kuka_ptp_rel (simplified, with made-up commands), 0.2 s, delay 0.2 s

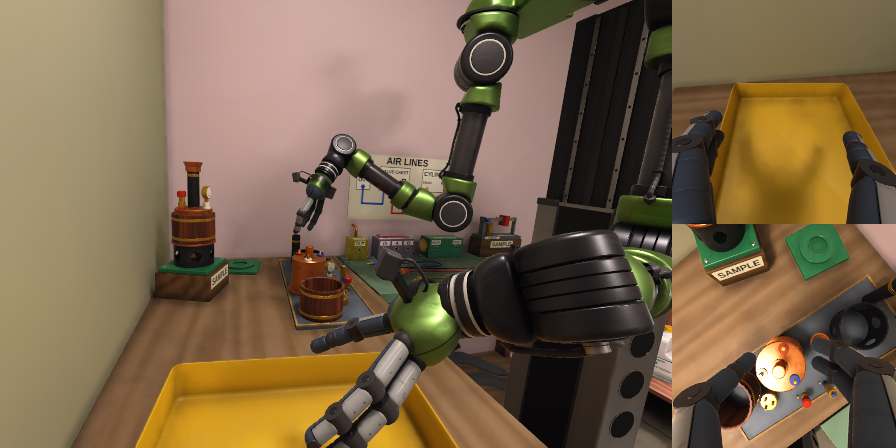R joints 25 -1 122 40 -96 100, 497 -338 190, 31 -15 -94, -49 -87 -2, 60, tips 0 -39 146, 12 38 147, -12 38 147. L joints 24 -6 106 61 -85 38, 565 268 149, 81 -12 -57, -16 -99 -3, 126, tips 0 75 145, 12 -74 147, -12 -74 147. Torso joints 738. Base. Camera 640 551 361, -25 -95 -18, -97 25 6

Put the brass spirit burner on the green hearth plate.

R: PTP_REL {A1 -2.89, A2 -2.27, A3 0.41, A4 1.13, A5 -3.87, A6 -2.12}
R: GRIP(59.8)
